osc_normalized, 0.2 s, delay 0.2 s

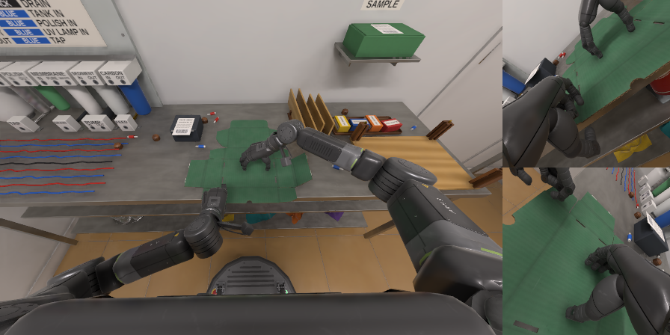R 496 -30 17, 6 0 -100, 5 100 0, 78, tips 18 2 125, 21 95 125, 4 94 125, -12 96 121, -27 97 106. L 345 96 8, 28 4 -96, -96 4 -28, 24, tips 16 -19 106, 16 -74 107, 6 -43 75, -10 -40 66, -22 -39 60. Base. Head -1 51. Camera 86 -1 574, 59 -1 -80, -2 -100 0

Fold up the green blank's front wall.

[-0.002, -0.002, -0.009, 0.000, 0.000, 0.000, -0.67, -0.009, -0.005, -0.002, 0.000, 0.000, 0.000, 0.002, 0.008, -0.002, 0.000, 0.000, 0.000, 0.000, 0.000, 0.000, 0.084, -0.008, -0.009, 0.001, 0.004, 0.001, 0.49, 0.000, 0.000, 0.000, 0.000, 0.000, 0.000, 0.000, 0.000, 0.000, 0.000, 0.000, 0.000, 0.000, 0.000, 0.000, 0.000, 0.000, 0.000, 0.000, 0.000]
